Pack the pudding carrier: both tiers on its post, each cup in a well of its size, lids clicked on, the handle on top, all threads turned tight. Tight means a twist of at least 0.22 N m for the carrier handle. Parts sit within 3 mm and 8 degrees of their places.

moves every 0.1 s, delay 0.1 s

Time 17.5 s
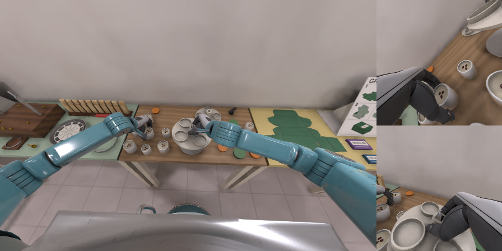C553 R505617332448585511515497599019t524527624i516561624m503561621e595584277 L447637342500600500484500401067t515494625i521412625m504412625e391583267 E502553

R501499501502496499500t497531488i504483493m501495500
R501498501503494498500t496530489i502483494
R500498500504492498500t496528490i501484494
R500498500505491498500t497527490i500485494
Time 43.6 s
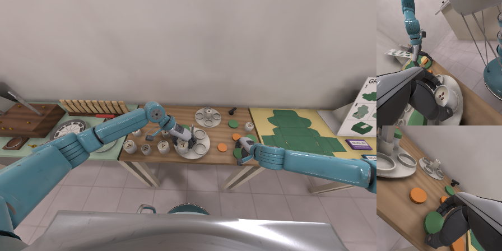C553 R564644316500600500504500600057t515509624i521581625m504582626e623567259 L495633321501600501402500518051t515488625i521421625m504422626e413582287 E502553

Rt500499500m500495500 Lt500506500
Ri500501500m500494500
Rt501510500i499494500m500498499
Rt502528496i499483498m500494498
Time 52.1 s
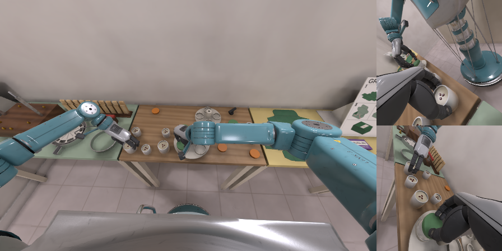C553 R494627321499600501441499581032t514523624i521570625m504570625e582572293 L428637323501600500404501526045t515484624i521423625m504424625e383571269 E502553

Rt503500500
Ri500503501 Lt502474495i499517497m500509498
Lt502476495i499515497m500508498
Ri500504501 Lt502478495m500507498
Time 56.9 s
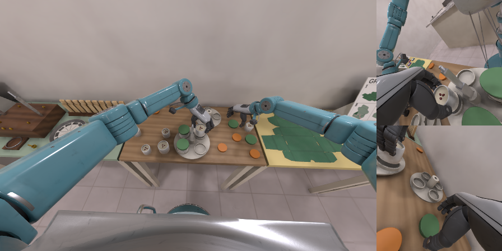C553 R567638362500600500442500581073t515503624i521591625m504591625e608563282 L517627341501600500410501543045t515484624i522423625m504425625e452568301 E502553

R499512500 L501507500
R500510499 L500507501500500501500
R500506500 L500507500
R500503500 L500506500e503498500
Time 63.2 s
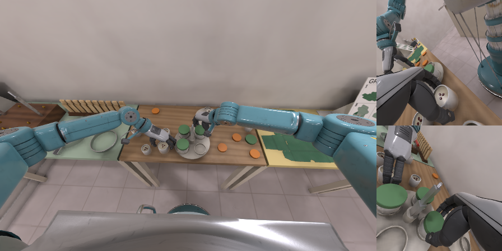C553 R516629341498600498443500582055t515511624i521582626m504581625e595564290 L470637322500600500400500509067t515495624i521413626m504413625e394569284 E502553

R499491500501499499500t500495500i500505500m500506500
R499494500t500492500i500508500m500508500
Rt500495500i500505500m500505500
Rt500499500i500501500m500501500
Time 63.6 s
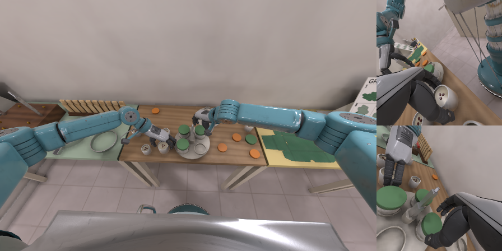C553 R516626341500600500442500581064t515507624i521586626m504586625e595563291 L470637322500600500400500509067t515495624i521413626m504413625e394569284 E502553

Rt500502500i500497500m500498500
hold
Rt500503500m500498500 Lt500497500i500502500m500503500
Rt500508500i500494500m500493500 Lt500491500i500508500m500508500
Rt500512500i500489500m500488500 Lt500488500i500512500m500512500
Rt500512500i500489500m500488500 Lt500489500i500511500m500511500
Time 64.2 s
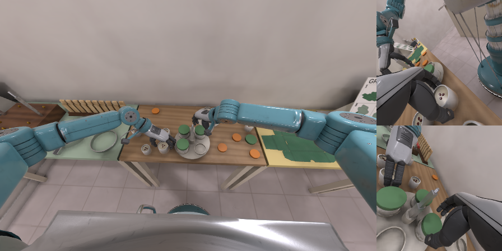C553 R516626341500600500442500581053t515513624i521581626m504580625e595563291 L470637322500600500400500509053t515488625i521420626m504420625e394569284 E502553

Rt500506500m500497500 Lt500491499i500505499m500503499
Rt501510499i499493499m500497499 Lt502477495i500514497m500505498
Rt500499500i500497500m500497500 Lt503461488i499524494m501510496
Rt500503500i500497500m500495500 Lt504460486i499527493m501513496
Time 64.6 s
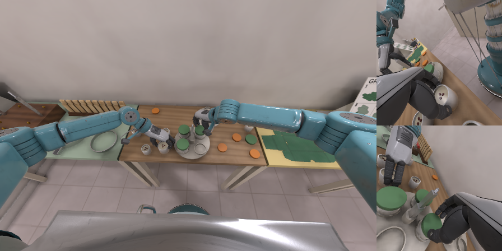C553 R516626341500600500442500581036t515522624i521572625m504575625e595563291 L470637322500600500400500509045t515483624i521422625m504423625e394569284 E502553

Rt500511498i500491498m500496499 Lt504459486i499530492m501516496
Rt500501500i500499500m500499500 Lt504462487i499529492m500515496
Rt500507499i500496499m500497499 Lt504466489i499525494m500514497
R500502500501499500500t500495501i500504501m500501501 Lt503471492i499521496m500511498
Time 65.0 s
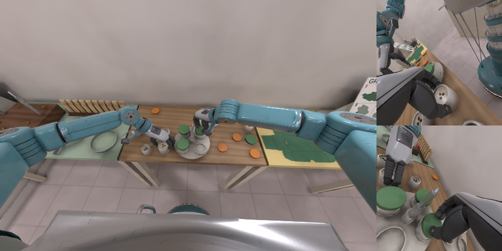C553 R516626341500600500442500581028t515526624i521568625m504570625e595563291 L470637322500600500400500509044t515482624i521422625m504424625e394569284 E502553

R500505500501498500500 Lt503476495i499517497m501508499
R501508500 Lt502480496i499515498m501507499
R502510499 Lt502483497i499513498m500506499
R502512498i500502500 Lt501485498i499511499
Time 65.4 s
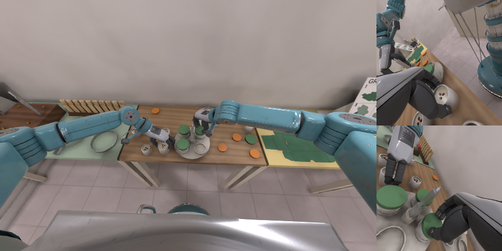C553 R516627342499600501440499580030t516525624i521569625m504570625e595564291 L470637322500600500400500509045t515483624i521422625m504424625e394569284 E502553

R503514498499500499500t499497501 Lt501485498
R503514498t499496501i500503501 Lt502481496i500514497m501506498
Lt502478495i500515497m501507498
Rt499495501i500503501 Lt502477495
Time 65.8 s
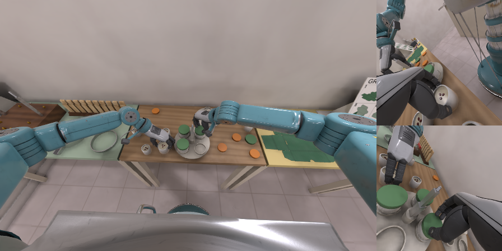C553 R516627342499600501440499580030t516525624i521569625m504571625e595564291 L470637322500600500400500509045t515484624i521423625m504424625e395569284 E502553

Lt502474494i499517497m500508498
Rt499494501 Lt502473494i499518497
Ri500504501
Rm500501501 L500500502
Rt499493502
Ri501505501 L500500502t502475494i499517496
Rt499492502m500502501
Lt502476495i499516497m501507498
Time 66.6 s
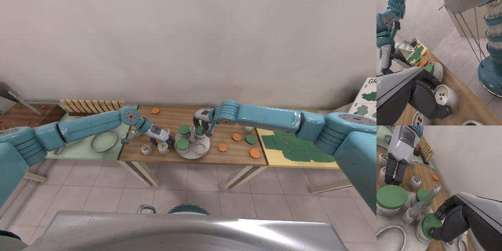C553 R516627342499600501440499580030t515525624i521570625m504570625e595564291 L470637323500600500400500509045t515484624i521423626m504424625e395569284 E502553

Ri500504500
R502510498t499486501i500504500m500507501 L501495501e498494502
R502503499t499479499i499507499m501514500 L501486501500499500500
R503495500t499471499i500512500m501521500 L502474501500496500500
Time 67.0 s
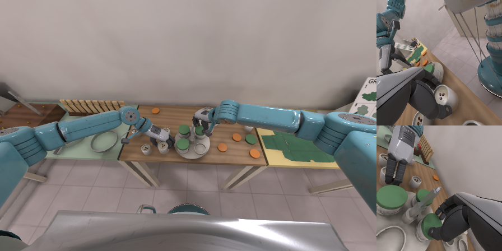C553 R516627342500600500440500580033t515524625i522575626m504570625e595563291 L470637322500600500400500509045t515484624i521423625m504424625e395568284 E502553

R506487500t500473498i500514500m501524499 L504463498500494500500
R516487499501499500500t501492499i500510500m500513499 L512459496500492500500t502477495i499515497
R533498497500498500500t501503500m499502499 L525463492499491500500
R546507497500498500500t500507501m499496501e533491480 L537473488499490500500
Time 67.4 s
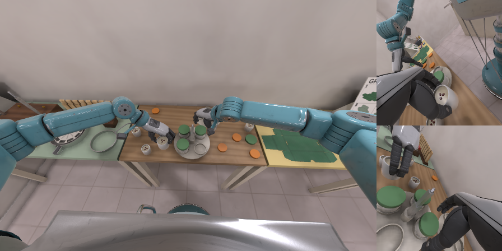C553 R521623341500600501439500580081t515497624i521590626m505595625e602561288 L474621321500600500400500499045t515484624i521423625m504424625e392561286 E502553

R552510497500498500500m499496501e534490477 L545486485500490500500
R552510496500497500500e531490476 L548497485500491500500
R552511496m500499500 L550502487500491499500
R552511496500498500500 L550503494500490499500
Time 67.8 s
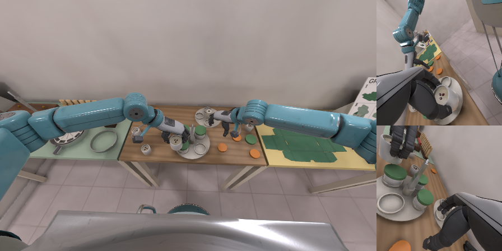C553 R540626339500600501437500577074t515502624i521591626m504591626e612557280 L490616316499600500401499487045t515484624i521423625m504424625e399562291 E502553

R552511496500497500500 L549503505500490500500
R552511496 L542509513500491500500
R552511497499498500500 L531520516500491499500e532511507
R551511496499497500500 L518523513500493499500e520511501
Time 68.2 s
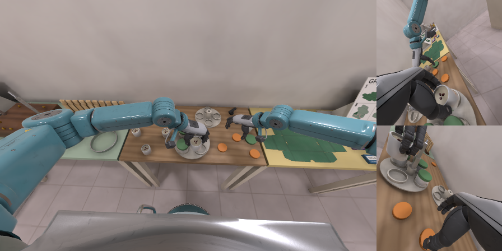C553 R562631338500600501434499576074t515502625i521591626m504591625e622554270 L511618317499600499404499473045t515484624i521423625m504424625e417568298 E502553

R548509497 L507517507500496500500e509509498
R537509497500498500500 L501511502501498500500e502506497
R520507499 L499508500501498500500
R508506500 L499506501
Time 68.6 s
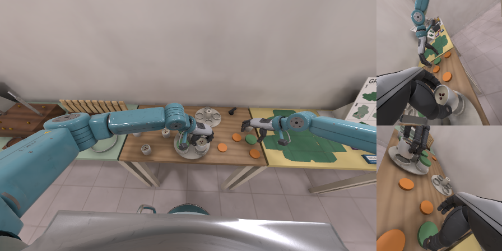C553 R582635336500600501432499573074t515502625i521591626m504591625e626553263 L516625320500600499406500466045t515484624i521423625m504424625e422572298 E502553

R504505500 L499504501
R504504500
hold
R500501500
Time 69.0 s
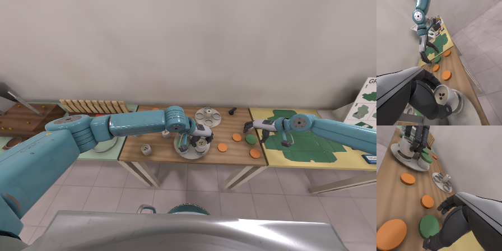C553 R585637336500600500432500573074t515502625i521591626m504591625e626554262 L516627321500600500406500465045t515484624i521423625m504424625e423573297 E502553

R500501500
hold
hold
hold
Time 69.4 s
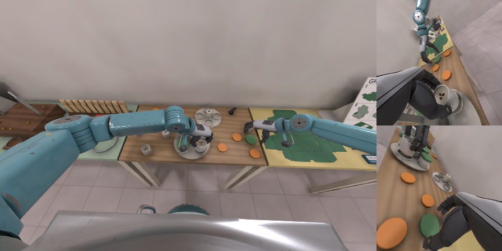C553 R585638336500600500432500573074t515502625i521591626m504591625e626554262 L516627321500600500406500465045t515484624i521423625m504424625e422573297 E502553

hold
hold
L500500499
hold
L500500499
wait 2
R500504499 L500502500
R499509499 L500505499
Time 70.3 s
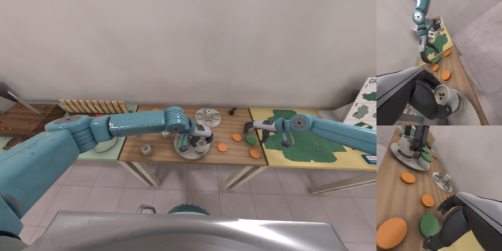C553 R585638336500600500432500573074t515502625i521591626m504591625e626554262 L516627320500600500406500465045t515484624i521423625m504424625e422573297 E502553

R499512500 L500507499
R500512500 L500507500
R500509500 L500508500
R500507500 L500508499
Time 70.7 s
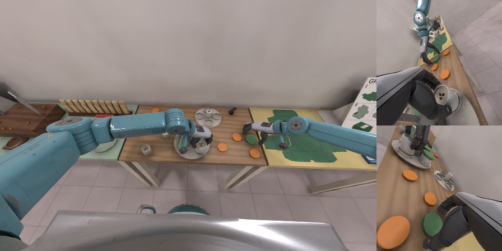C553 R585642336500600500432500573074t515502625i521591626m504591625e625557263 L516630320500600500406500465045t515484624i521423625m504424625e423574296 E502553

L500506500
L500504500
L500502500
hold
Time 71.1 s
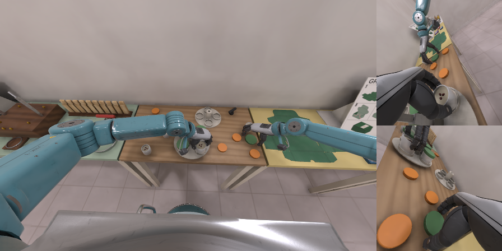C553 R585644336500600500432500573074t515502625i521591626m504591625e625558264 L516633320500600500406500465045t515484624i521423625m504424625e423575296 E502553

hold
Rt500504500i500496500m500495500 L500500500t501488498i500508499m500503499
Lt501500500i500501500m500501500
Ri500496500m500495500 Lt500501500i500499500m500499500
Rt500504500i500496500m500495500 Lt500501500i500498500m500498500
Rt500504500i500496500m500495500 Lt500501500i500498500m500497500
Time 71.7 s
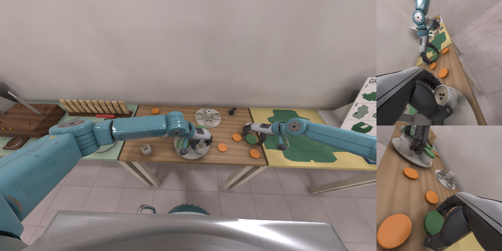C553 R585644336500600500432500573066t515505625i521587626m504586626e625558264 L516633320500600500406500465048t515486624i521422625m504424625e423576296 E502553

Rt500504500i500496500m500495500 Lt500502500i500497500m500497500
Rt500504500i500496500m500495500 Lt500508500i500493500m500492500
Rt500504500i500495500m500495500 Lt500506500i500494500
Rt500499500i500495500m500499500
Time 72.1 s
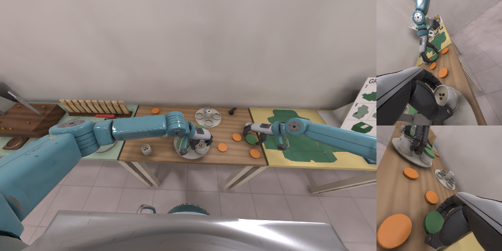C553 R585644336500600500432500573057t515509625i521582626m504581626e625558264 L516633320500600500406500465055t515489624i521418625m504419625e423576296 E502553

Ri500495500 Li500499500
Rt501516499i500491499m500494499
Rt503534493i499482496m500489497
Rt504547487i499474493m500485496
